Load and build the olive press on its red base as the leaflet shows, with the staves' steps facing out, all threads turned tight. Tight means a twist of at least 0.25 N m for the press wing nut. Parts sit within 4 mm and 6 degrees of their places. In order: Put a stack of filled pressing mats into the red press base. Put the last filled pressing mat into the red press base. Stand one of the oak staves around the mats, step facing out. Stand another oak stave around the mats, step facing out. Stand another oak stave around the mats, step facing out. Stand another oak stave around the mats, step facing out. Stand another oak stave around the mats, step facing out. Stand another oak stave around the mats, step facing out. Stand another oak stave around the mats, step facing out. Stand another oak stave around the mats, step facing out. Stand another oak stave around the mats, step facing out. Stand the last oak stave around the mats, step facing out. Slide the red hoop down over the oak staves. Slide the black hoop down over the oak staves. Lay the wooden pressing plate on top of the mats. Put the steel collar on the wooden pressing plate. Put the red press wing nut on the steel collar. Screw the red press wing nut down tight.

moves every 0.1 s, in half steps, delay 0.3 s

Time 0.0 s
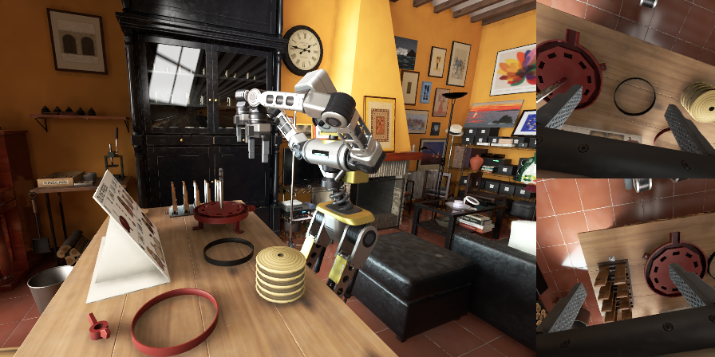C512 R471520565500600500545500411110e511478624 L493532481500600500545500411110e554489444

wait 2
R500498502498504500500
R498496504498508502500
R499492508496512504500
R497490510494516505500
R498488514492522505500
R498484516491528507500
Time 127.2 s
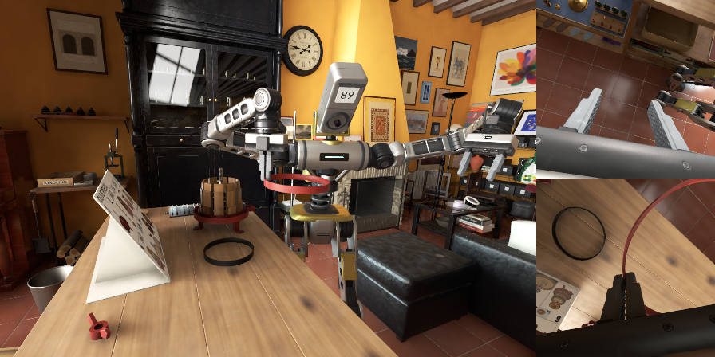C512 R502539427499600500596501473004e454509475 L653536431458588479455500589062e696514506

R500498498500500498500
hold
B499500500
B494500497
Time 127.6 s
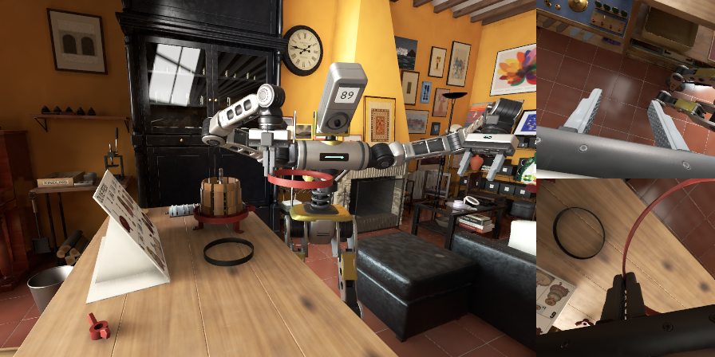C512 R503537428500600500597500477004e455507475 L653535430458588479455500589062e696514506

B484500492
B473500486
B462501481
B453501477
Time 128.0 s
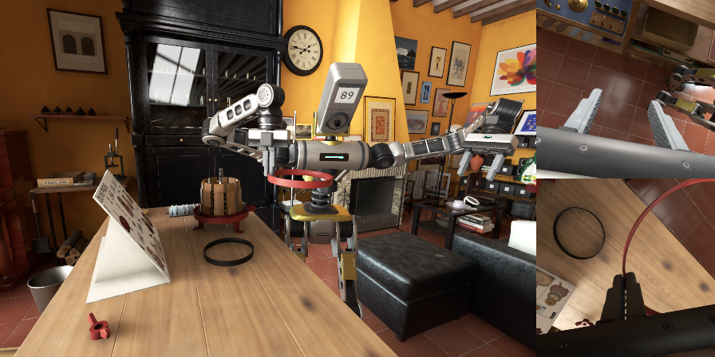C512 R503537429500600500597500477004e455507476 L653536431458588479455499589062e695514507

R500498504 L500500502 B446501473
B441502470
B436502468
B434502467
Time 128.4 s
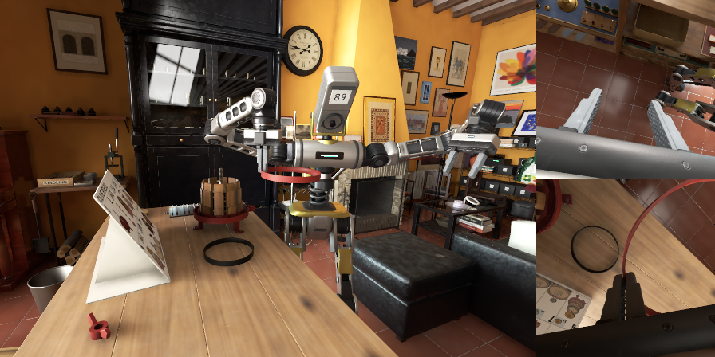C512 R498537444500600500596500472004e452507498 L648535440457588481459499591062e694514515

B435502467
R500498500500500498500 B437502468
L500500498 B441502470
B447501473
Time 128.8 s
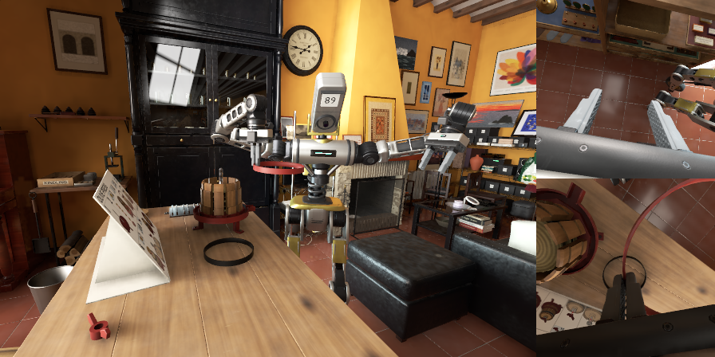C512 R490537483500600500593500462004e450507537 L639536462455588486469499595062e692514531

B455501476
B463501481
L502502498 B473501487
R502498496 B484500492
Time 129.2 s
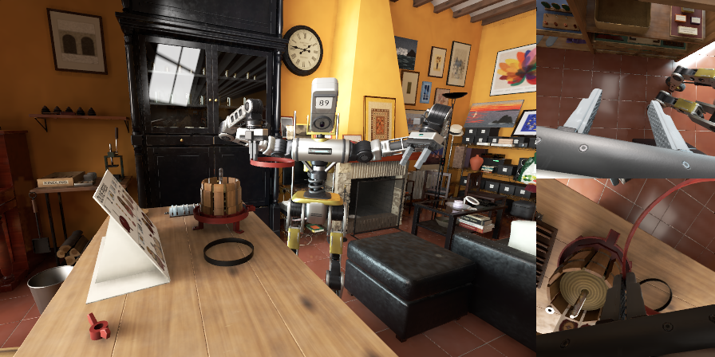C512 R487537517500600500589500454004e451507574 L633535483454588490478500598062e692514545

B497500495
B510500489
B524499475
R498502498 L498502496 B537498459
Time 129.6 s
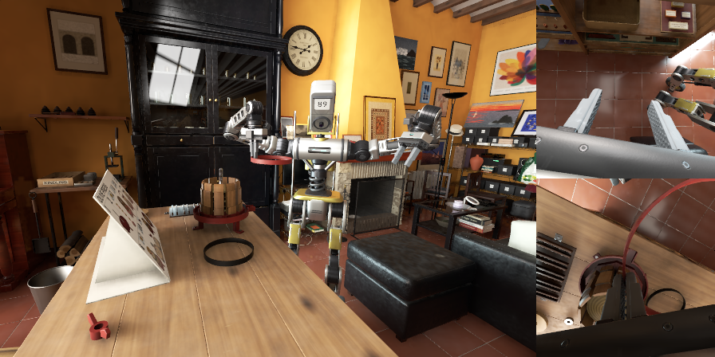C512 R486537533500600500587500450004e453507592 L631535493454588492482500598062e693514552

R496502498 B548498447
L496502496 B555497438
B559496433
B559496433
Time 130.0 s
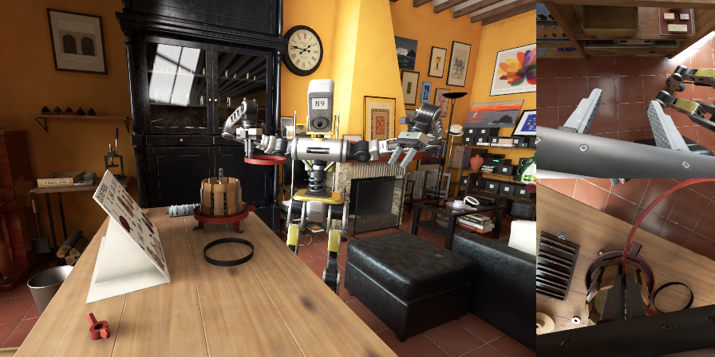C512 R478537531500600500583500444004e449507592 L619535480453588495489500599062e686514535

R498500502 B555497438
B548498447
B537498458
B524499472
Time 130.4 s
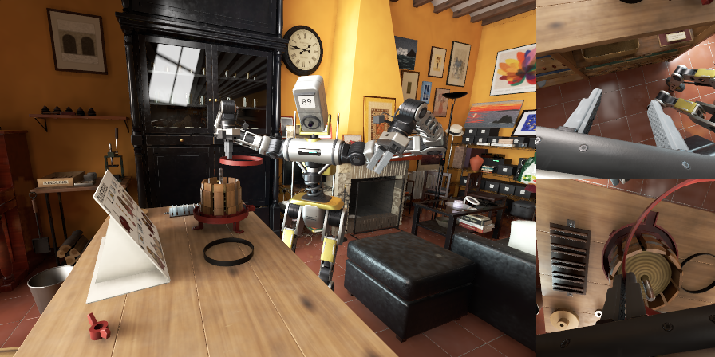C512 R455537528500600500570500429004e439507594 L583536450453588505509499600062e660514492

R504496502 B510500488
R506494499 L506498503
hold
hold
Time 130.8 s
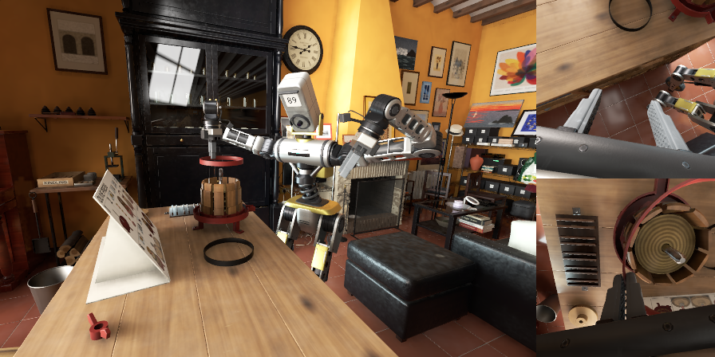C512 R439537529500600500560500420004e432507596 L556536434455588511522499597062e637514466

hold
L500500500
hold
hold
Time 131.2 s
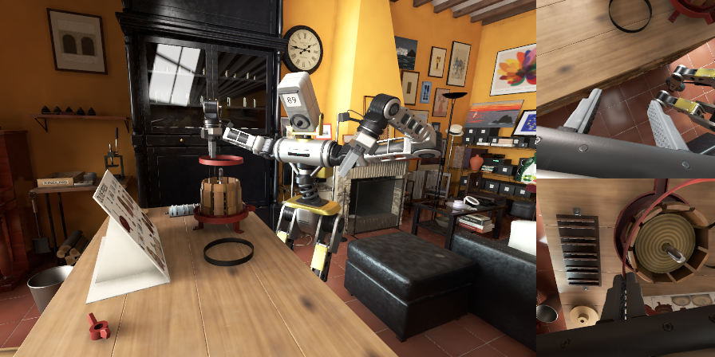C512 R440537529500600500560500420004e433507596 L556536435454588511522500597062e637514466

hold
R498510500 L487504509500504500540
R498524500 L470508519500506498540
R496540500 L445512534500512498522
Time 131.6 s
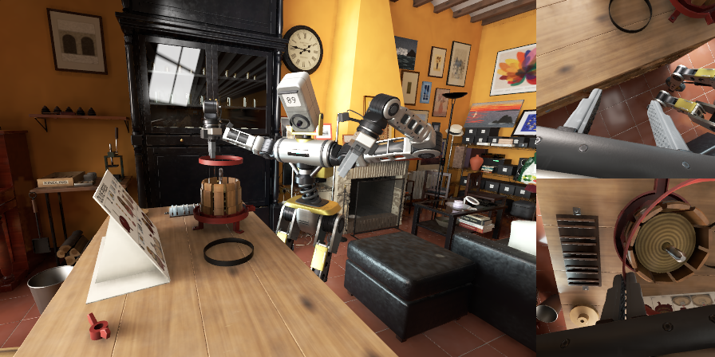C512 R440537529500600500560500420004e433507596 L556536435454588511522500597062e637514465

R496552500 L425516549500518498500
R498558500 L412520558498520496500
R500556500 L406520561498520496500e435454479
R502542500 L404522563500522498500e425454480
